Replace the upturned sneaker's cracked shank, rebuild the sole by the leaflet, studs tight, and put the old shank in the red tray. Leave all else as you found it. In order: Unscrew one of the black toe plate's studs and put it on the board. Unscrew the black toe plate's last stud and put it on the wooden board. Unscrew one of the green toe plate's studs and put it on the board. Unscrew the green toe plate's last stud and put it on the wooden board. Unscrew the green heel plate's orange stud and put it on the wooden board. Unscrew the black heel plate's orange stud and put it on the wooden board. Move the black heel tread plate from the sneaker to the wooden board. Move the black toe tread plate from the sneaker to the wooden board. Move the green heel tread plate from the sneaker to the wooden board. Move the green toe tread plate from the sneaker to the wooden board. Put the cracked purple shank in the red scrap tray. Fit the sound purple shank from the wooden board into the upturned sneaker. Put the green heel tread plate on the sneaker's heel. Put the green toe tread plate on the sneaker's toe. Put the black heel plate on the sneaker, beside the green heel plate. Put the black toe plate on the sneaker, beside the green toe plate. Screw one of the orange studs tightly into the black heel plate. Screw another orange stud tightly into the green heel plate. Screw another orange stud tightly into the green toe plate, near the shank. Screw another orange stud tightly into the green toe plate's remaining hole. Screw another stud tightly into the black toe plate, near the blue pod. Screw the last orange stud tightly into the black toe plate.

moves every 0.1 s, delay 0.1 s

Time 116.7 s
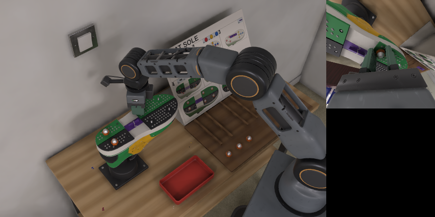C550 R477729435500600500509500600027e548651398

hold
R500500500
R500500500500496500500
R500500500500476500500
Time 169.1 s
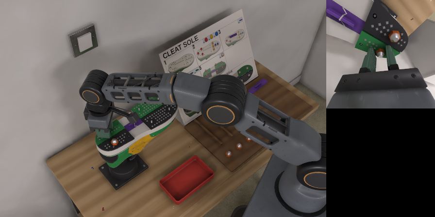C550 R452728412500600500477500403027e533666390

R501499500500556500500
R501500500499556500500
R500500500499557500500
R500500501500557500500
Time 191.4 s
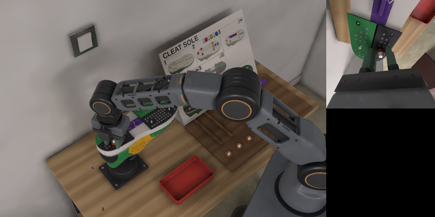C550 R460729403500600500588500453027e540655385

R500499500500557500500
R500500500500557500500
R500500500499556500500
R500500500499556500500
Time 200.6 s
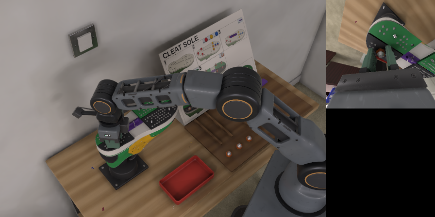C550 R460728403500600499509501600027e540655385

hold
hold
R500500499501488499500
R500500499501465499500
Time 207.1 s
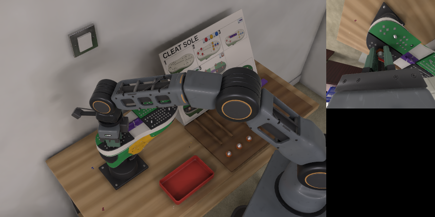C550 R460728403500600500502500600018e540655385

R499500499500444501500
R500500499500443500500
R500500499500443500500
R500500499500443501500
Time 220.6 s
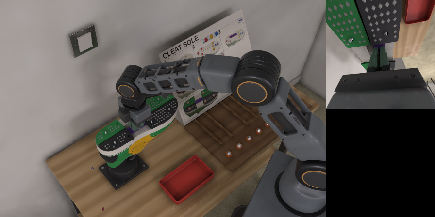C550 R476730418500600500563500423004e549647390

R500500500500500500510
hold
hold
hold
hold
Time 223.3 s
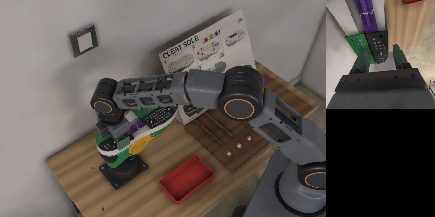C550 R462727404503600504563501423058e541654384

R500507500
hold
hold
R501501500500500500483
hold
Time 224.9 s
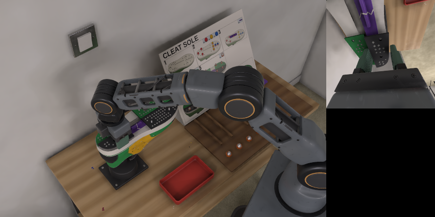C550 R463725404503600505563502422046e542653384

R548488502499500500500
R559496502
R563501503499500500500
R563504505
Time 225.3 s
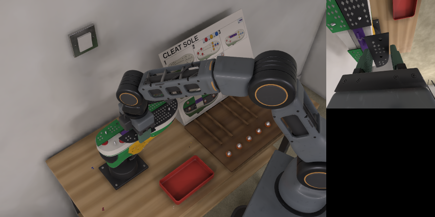C550 R482719405502600504563502423046e558639382

R561510510499500500500
R558517515
R553525520
R549531525
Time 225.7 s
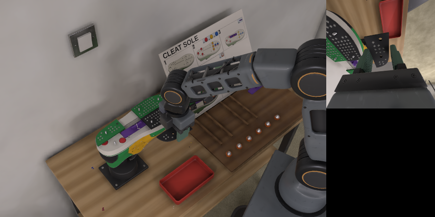C550 R509724408501600502563501422046e577631380

R543536529499500500500
R538539532
R534542534
R532543535
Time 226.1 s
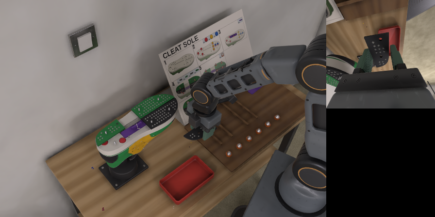C550 R529739420500600501563500422046e580631384

R532543535500500500500
R532543535
R529543532
R524541527
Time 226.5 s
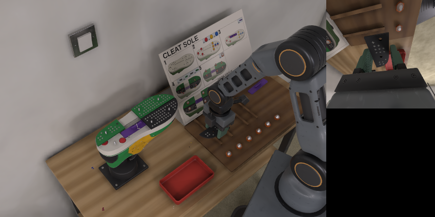C550 R544758435500600500563500422046e574637400

R515536517500500500500
R506529508
R501519503
R500510501
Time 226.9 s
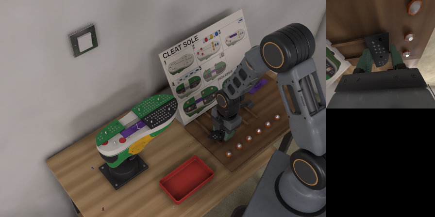C550 R551774442500600499563499422046e570646414

hold
hold
R499501501
R500500500
hold
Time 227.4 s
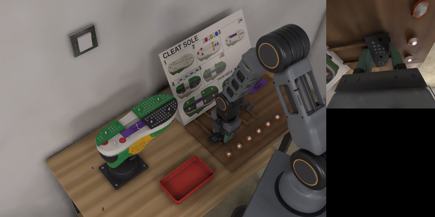C550 R551776443500600500563500422046e569648415

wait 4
R499500500500500500510
hold
hold
hold
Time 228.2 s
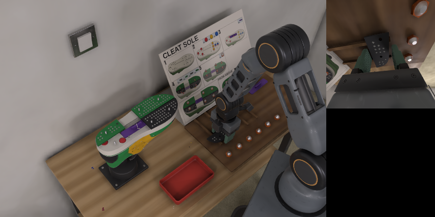C550 R551776443500600500563500422056e569648415

hold
hold
R500487500
R499473500
R495461498
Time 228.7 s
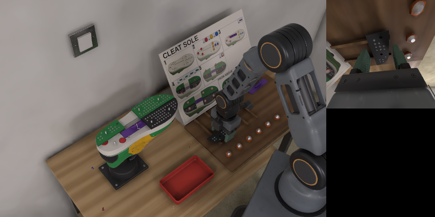C550 R551772443500600500563500422056e570646414

R489452497500500501503
R483444495
R479439493500500501504
R475439493
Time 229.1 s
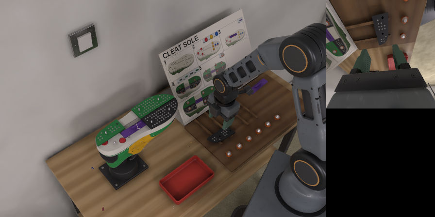C550 R545750441499600501563501422056e577636400

R470441492499500500503
R462448490499500501500
R453457487
R444471485
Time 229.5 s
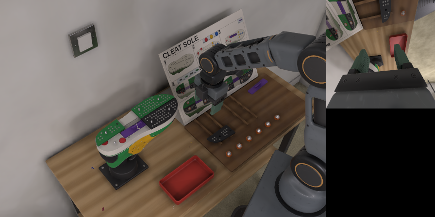C550 R530725438498600501563502422062e583630387

R438484484500500501504
R437494484
R442500484
R457507488
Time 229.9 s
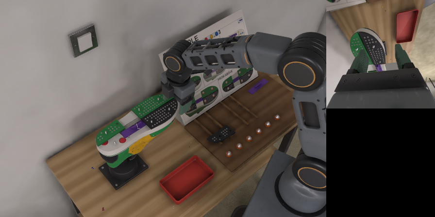C550 R504719431497600501563502422066e573633388

R473511493499500501500
R488508497
hold
hold
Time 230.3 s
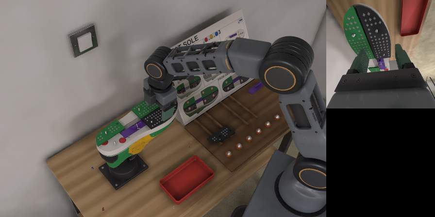C550 R494722428497600500563502422066e564638390

hold
R500511501500499500500
R500520500
R500520500
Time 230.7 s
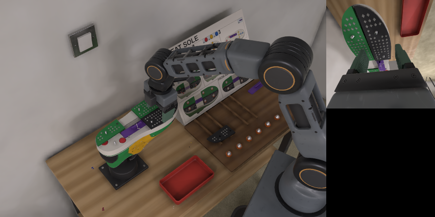C550 R494725428497600500564502423066e563638391

R500515500
R500508500
hold
R500502500500500500500
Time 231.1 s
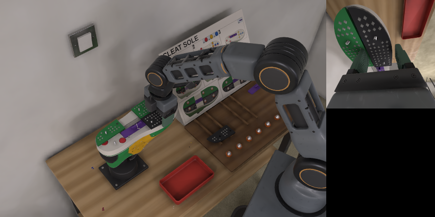C550 R494730428496600500564503423066e561639392

hold
R500502500500500500484
hold
hold
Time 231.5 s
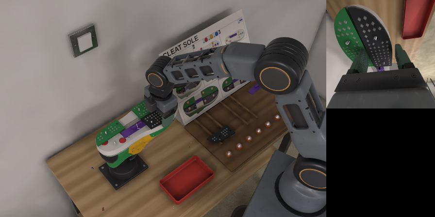C550 R494730428496600501563504423066e561639392

hold
R501502499499500499500
hold
hold
R501502499499500499492
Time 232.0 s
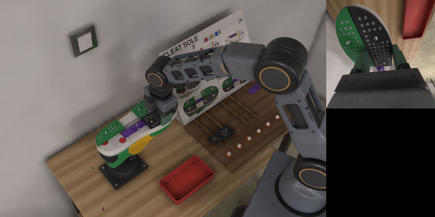C550 R494730428496600501564503423055e561639392

hold
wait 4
R500490500
R503478499
R518475496
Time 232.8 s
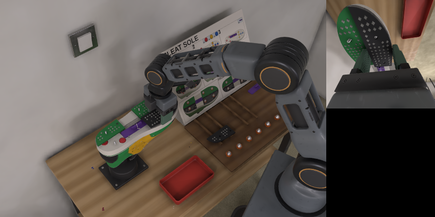C550 R494727428497600500564502423055e562639391

R536480492
R551490490
R560501492500500499500
R562513501
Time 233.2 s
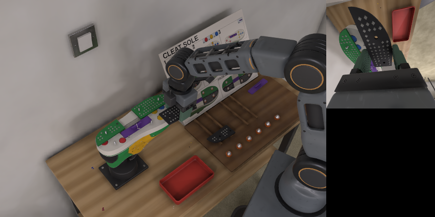C550 R511720425496600501564503423055e575632385

R560522512500500498500
R554529522
R549534528
R545537532500500499500
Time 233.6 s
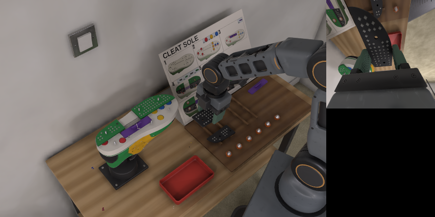C550 R536731431497600500564502423055e586629382

R542539535
R540539536501500499500
R540539536501500498500
R541540537
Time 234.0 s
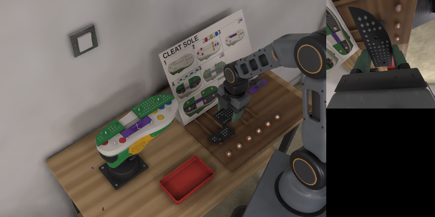C550 R555747445498600500564501423055e584632395

R540540537
R538540534
R534539530501500499500
R522535520
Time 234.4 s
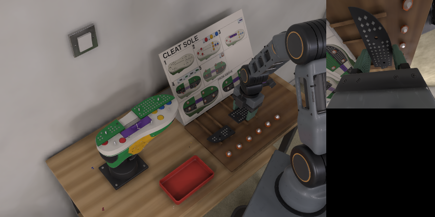C550 R572765460499600499564500423055e585641414

R509530509
R503521502
R501511501
R500504501
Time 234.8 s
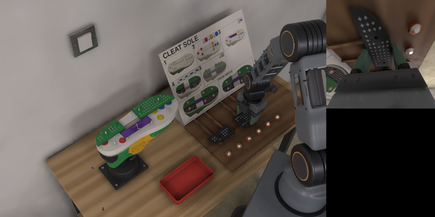C550 R577776464500600500564500423055e586650425

hold
hold
R500501500499500499510
hold
R500501500500500500500
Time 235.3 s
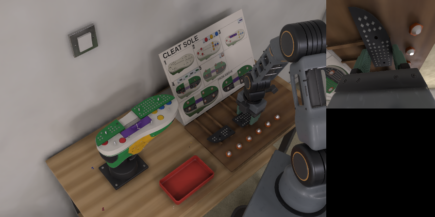C550 R576776464500600500564500423055e585651426

hold
hold
hold
hold
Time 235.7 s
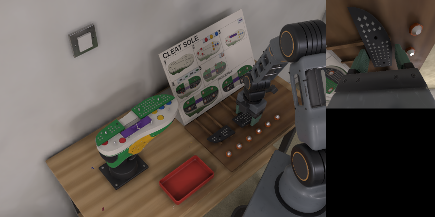C550 R577777464500600500564500423065e586651426

hold
R499489499
R498476499
R492466496
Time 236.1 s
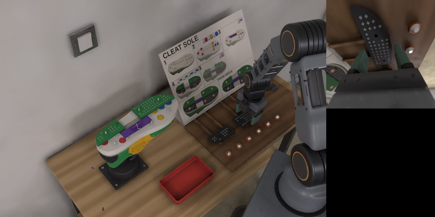C550 R576773464500600500564500423065e586649425

R483460492
R473455488
R466453486500500500497
R463453484
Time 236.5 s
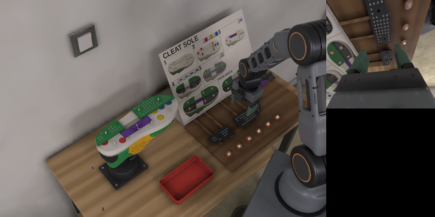C550 R567755460500600501564500423065e585639411

R461453483
R459455482
R457458482
R453464481
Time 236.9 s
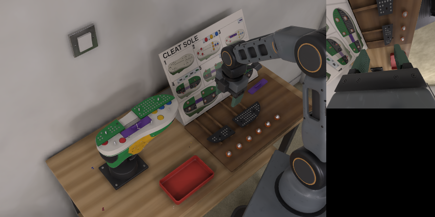C550 R550734453500600501564500423062e584632396

R449470479
R445476477
R443483477
R442490476499500501500
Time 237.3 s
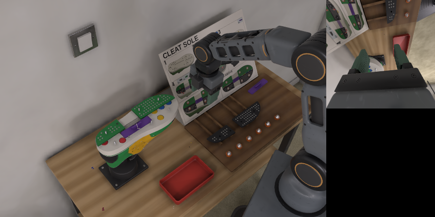C550 R527722443501600501564500423062e581631390

R442496476499500501497
R441499476
R441500476
R440500475
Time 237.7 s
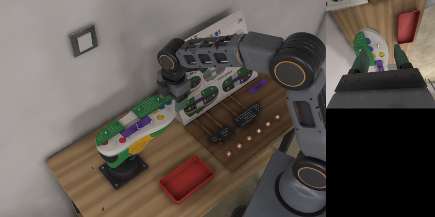C550 R501720433500600500564500423062e569635391

R440501475
R440502476
R441501476
R443501476
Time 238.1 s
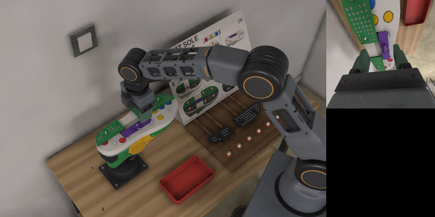C550 R475719422501600500564500423059e553645391

R448503478
R462508485
R478512492
R491508496
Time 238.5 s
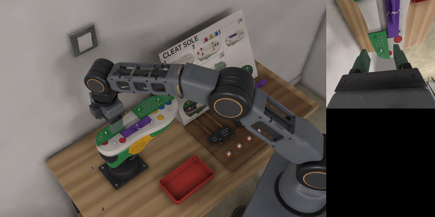C550 R456721415500600500564500423059e537660390

R497503499
hold
hold
hold
R500510500500499500500
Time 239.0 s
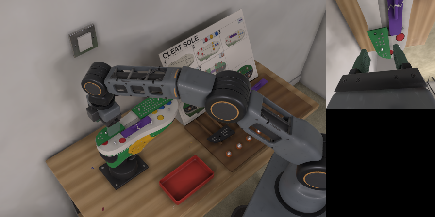C550 R454723414500600500564500423059e535662390

R501519499500498500500
R500519499
R500513500
R500507500
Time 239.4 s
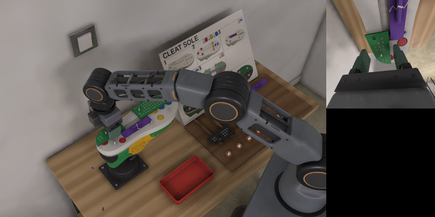C550 R454729414500600500565500424059e535663390

hold
R500500500
R500500500500500500482
hold
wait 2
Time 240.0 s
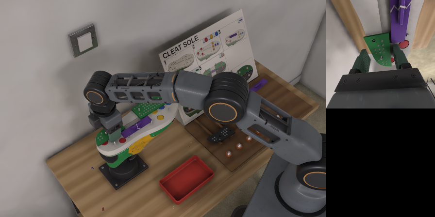C550 R454731414500600500565500424059e534664390

hold
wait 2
R501500500500500500492
hold
hold
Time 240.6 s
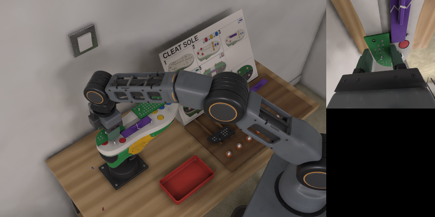C550 R454731414500600500565501424046e535664390

R501488500
R504476501
R518474505
R534480510
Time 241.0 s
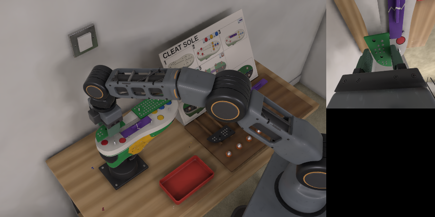C550 R456724414500600500565501424046e536662390

R548488515
R558496518
R562499518
R563500518
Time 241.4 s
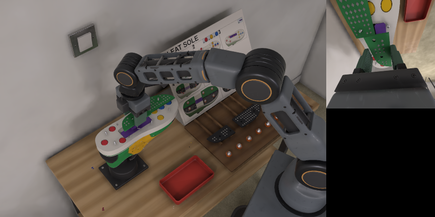C550 R478720421499600500565501424046e551646390

R562500518
R562500519
R563500519
R563501519500501499500
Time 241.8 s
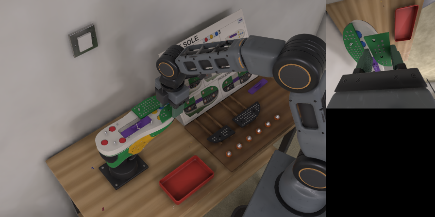C550 R506720429499600500565501424046e570634388

R561504520
R559509522
R553521526
R544533528
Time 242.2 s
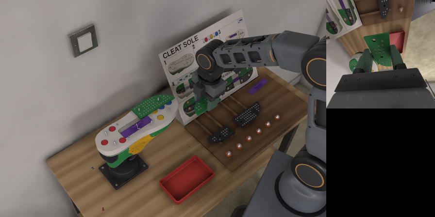C550 R533723437499600500564501423046e584630385

R526546529
R509555528500501499500
R497560526
R490560524
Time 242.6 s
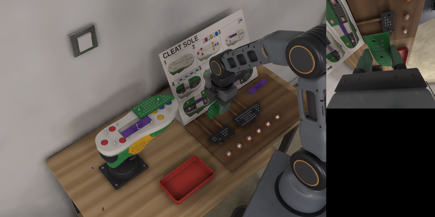C550 R543744449500600499564499423046e580634397

R488559522
R489555519
R493544511
R497533505
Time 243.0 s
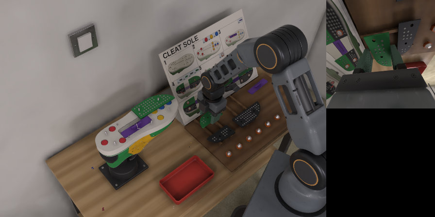C550 R539769457500600499564499423046e568648415

R499521502
R499511501
hold
R500501500
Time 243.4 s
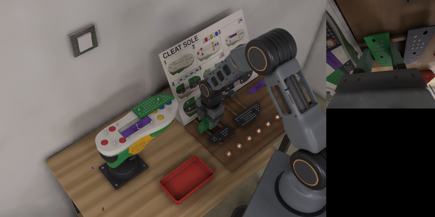C550 R539777458500600500564500423046e564655421

R500501500500500500500
hold
R500501500500500500510
hold
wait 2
